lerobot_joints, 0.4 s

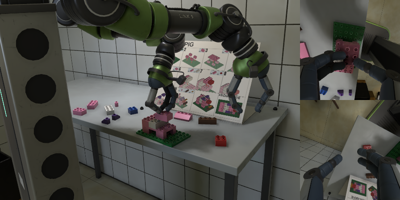R joints 6 -21 106 -30 -55 -130, 366 -298 872, 1 0 -100, -70 71 -1, 33, tips 0 -26 146, 12 24 147, -12 24 147. L joints -50 -1 80 35 -99 62, 244 -71 828, 0 1 -100, -98 -21 0, 14, tips 0 15 129, 12 -16 131, -12 -16 131. Torso joints 786. Base. Camera -265 -711 1138, 56 77 -31, 80 -60 -6
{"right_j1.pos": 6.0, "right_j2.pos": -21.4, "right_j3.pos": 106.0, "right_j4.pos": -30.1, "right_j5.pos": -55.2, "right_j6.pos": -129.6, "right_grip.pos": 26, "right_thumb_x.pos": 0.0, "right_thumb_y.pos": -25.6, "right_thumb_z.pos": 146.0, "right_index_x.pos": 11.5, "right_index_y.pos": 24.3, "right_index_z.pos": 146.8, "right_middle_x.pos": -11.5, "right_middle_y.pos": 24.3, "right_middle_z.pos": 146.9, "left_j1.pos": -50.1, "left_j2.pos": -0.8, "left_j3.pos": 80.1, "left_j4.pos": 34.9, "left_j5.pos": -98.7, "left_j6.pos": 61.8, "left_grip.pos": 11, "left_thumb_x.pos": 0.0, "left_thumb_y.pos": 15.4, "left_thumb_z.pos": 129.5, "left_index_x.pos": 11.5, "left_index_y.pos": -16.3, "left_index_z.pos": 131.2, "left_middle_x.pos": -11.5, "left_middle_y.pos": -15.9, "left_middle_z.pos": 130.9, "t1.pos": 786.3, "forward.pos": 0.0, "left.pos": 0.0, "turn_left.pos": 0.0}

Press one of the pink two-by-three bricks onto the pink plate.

{"right_j1.pos": 6.1, "right_j2.pos": -21.4, "right_j3.pos": 106.0, "right_j4.pos": -30.1, "right_j5.pos": -55.1, "right_j6.pos": -129.7, "right_grip.pos": 26, "right_thumb_x.pos": 0.0, "right_thumb_y.pos": -25.6, "right_thumb_z.pos": 145.9, "right_index_x.pos": 11.5, "right_index_y.pos": 24.4, "right_index_z.pos": 146.7, "right_middle_x.pos": -11.5, "right_middle_y.pos": 24.5, "right_middle_z.pos": 146.6, "left_j1.pos": -51.2, "left_j2.pos": 2.8, "left_j3.pos": 71.6, "left_j4.pos": 33.4, "left_j5.pos": -97.0, "left_j6.pos": 55.5, "left_grip.pos": 0, "left_thumb_x.pos": 0.0, "left_thumb_y.pos": 6.4, "left_thumb_z.pos": 124.5, "left_index_x.pos": 11.5, "left_index_y.pos": -8.3, "left_index_z.pos": 127.2, "left_middle_x.pos": -11.5, "left_middle_y.pos": -8.9, "left_middle_z.pos": 127.9, "t1.pos": 786.3, "forward.pos": 0.0, "left.pos": -0.1, "turn_left.pos": 0.0}
